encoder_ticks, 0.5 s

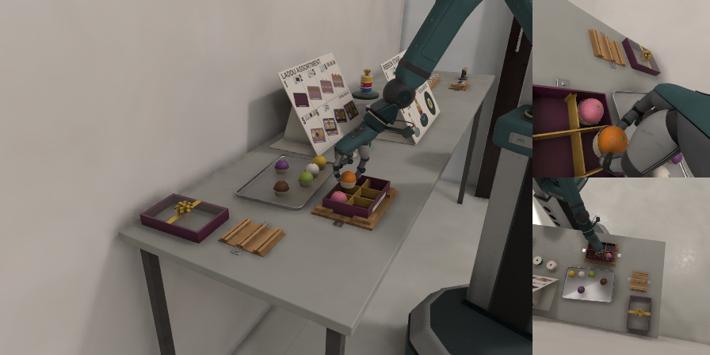R joints 37 30 122 -10 -9, 473 -305 76, -5 -8 -100, 86 -50 0, 20, tips 15 22 124, 15 71 125, 6 44 63. Torso joints 643. Base. Camera 1255 293 548, -58 -69 -44, -76 65 -3
2474,2390,3439,1938,1944,20,15,22,124,15,71,125,6,44,63,643,0,0,2048

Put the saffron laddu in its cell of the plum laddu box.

2473,2406,3436,1926,1946,5,16,33,122,16,61,123,6,44,63,643,0,0,2048
